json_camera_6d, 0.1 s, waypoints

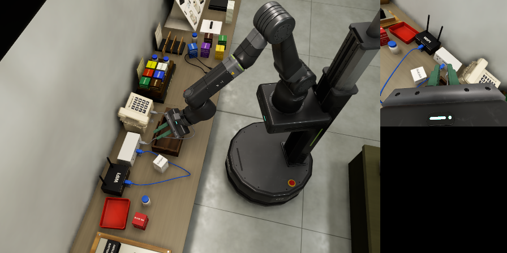R -128 30 1237, -80 45 40, -45 -89 10, 18. Base. Camera 1253, 0 -53 -85
{"arm": {"position": [-0.128, 0.030, 1.237], "rotation": [-0.401, 0.094, -0.911, -0.446, -0.889, 0.104], "gripper": 0.018}, "base": [0.000, 0.000, 0.000]}

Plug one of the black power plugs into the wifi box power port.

{"arm": {"position": [-0.118, 0.001, 1.255], "rotation": [-0.380, 0.080, -0.922, -0.487, -0.864, 0.125], "gripper": 0.018}, "base": [0.000, 0.000, -0.001]}
